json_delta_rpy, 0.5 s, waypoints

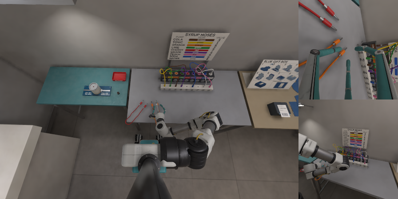R 426 -79 56, 85 7 -52, 41 -72 57, 51, tips 0 -32 200, 28 16 200, -27 16 200. Base. Head 0 68. Camera 31 -8 1168, 37 0 -93, 0 -100 0

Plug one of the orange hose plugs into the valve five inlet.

{"arm": {"position": {"x": 13.6, "y": -6.0, "z": -23.3}, "grip": 0.21, "thumb": {"thumb_x": 0.0, "thumb_y": 6.9, "thumb_z": 0.0}, "index": {"index_x": -6.6, "index_y": -3.7, "index_z": 0.0}, "middle": {"middle_x": 6.7, "middle_y": -4.1, "middle_z": 0.0}}, "base": {"forward": 0.1, "left": 0.0, "turn_left": 0.0}}
